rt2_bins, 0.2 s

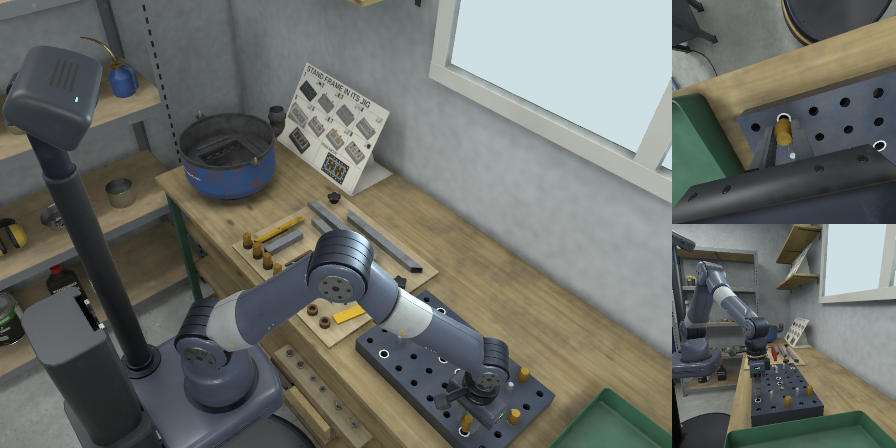R 408 -410 90, 0 0 -100, -1 100 0, 23. Base. Camera -157 -660 1169, 46 56 -68, 78 -63 1

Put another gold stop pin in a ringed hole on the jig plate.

0 128 128 120 128 128 128 255 128 128 128
